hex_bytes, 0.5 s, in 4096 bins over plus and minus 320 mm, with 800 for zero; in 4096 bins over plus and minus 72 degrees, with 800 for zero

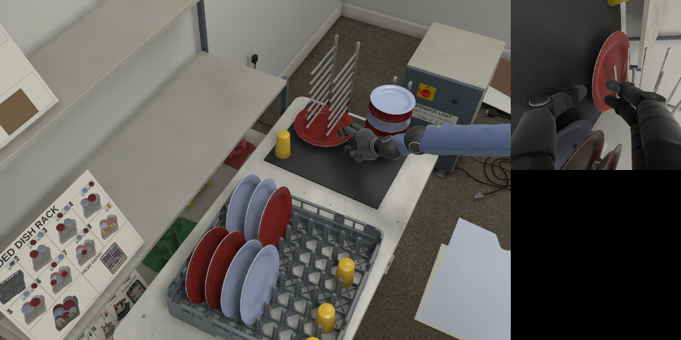R 320 1411 1371, -39 61 69, -30 -80 53, 31, tips 0 -28 177, 15 26 178, -15 26 179. Base. Camera 2219, -1 75 66, 100 1 0

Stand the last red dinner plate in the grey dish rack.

801803800800800800CBB800800800800800800800800800800800800
